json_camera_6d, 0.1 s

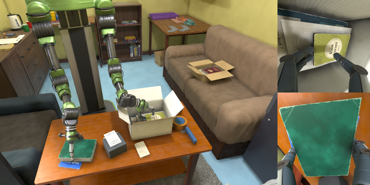R -390 352 1097, 7 83 56, 3 -56 83, 126, tips 0 -80 142, 12 76 145, -12 76 145. L 71 169 1241, 45 68 58, 87 -47 -12, 52, tips 0 35 145, 12 -34 147, -12 -35 147. Base. Camera 956, -2 -82 -58
{"right": {"position": [-0.390, 0.352, 1.097], "rotation": [-0.997, 0.039, 0.064, 0.031, -0.559, 0.828], "gripper": 0.126, "thumb": [0.000, -0.080, 0.142], "index": [0.012, 0.076, 0.145], "middle": [-0.012, 0.076, 0.145]}, "left": {"position": [0.071, 0.169, 1.241], "rotation": [-0.191, -0.562, 0.805, 0.874, -0.471, -0.121], "gripper": 0.052, "thumb": [0.000, 0.035, 0.145], "index": [0.012, -0.034, 0.147], "middle": [-0.012, -0.035, 0.147]}, "base": [0.000, 0.000, 0.000]}

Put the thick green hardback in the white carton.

{"right": {"position": [-0.401, 0.328, 1.140], "rotation": [-0.977, -0.028, 0.209, 0.188, -0.571, 0.800], "gripper": 0.124, "thumb": [0.000, -0.046, 0.151], "index": [0.012, 0.054, 0.151], "middle": [-0.012, 0.049, 0.152]}, "left": {"position": [0.049, 0.127, 1.220], "rotation": [-0.125, -0.568, 0.813, 0.882, -0.440, -0.172], "gripper": 0.089, "thumb": [0.000, 0.054, 0.145], "index": [0.012, -0.052, 0.147], "middle": [-0.012, -0.055, 0.146]}, "base": [0.000, 0.000, 0.000]}
